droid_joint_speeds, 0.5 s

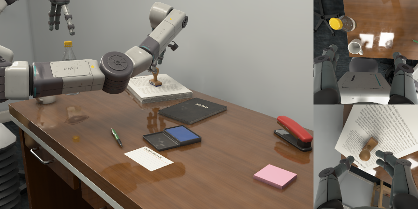R joints 111 19 -51 48 -105 95 -3, 839 -106 110, 16 35 -92, -86 -41 -30, 51, tips 0 -36 145, 12 31 146, -12 33 146. L joints 156 21 -90 89 -53 104 -18, 490 -4 283, 0 0 -100, 0 -100 0, 126, tips 0 75 145, 12 -74 147, -12 -74 147. Torso joints 38. Camera -117 -1343 495, 58 75 -33, 79 -61 -1

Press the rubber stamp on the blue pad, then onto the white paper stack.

[0.14, 0.12, 0.05, 0.16, 0.09, 0.22, 0.10, 0.52, 0.000, 0.000, 0.000, 0.000, 0.000, 0.000, 0.000, 0.000, 0.000, 0.00, 0.00, 0.00, 0.00, 0.00, 0.00, 0.00, 0.00, 0.000, 0.000, 0.000, 0.000, 0.000, 0.000, 0.000, 0.000, 0.000, 0.000]
